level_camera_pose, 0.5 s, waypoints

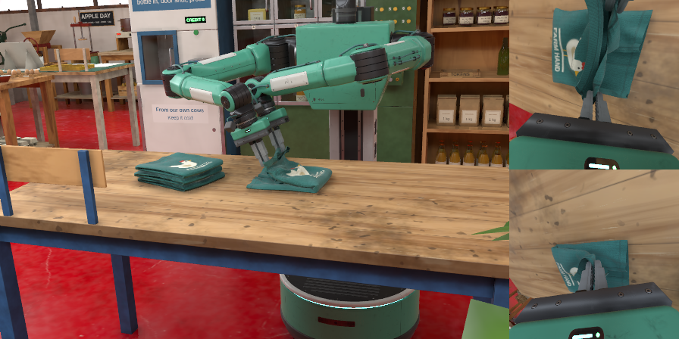R 9 447 1577, 36 93 -10, -88 37 30, 4. L 62 447 1715, 31 93 -22, -88 37 31, 6. Base. Camera 532, -1 29 96, 100 5 0
R502612644536593490412537530004 L515612679531593478412537531006 B500500500

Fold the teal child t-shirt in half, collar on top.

R498618645540591489414542529006 L512618680533592478413539531007
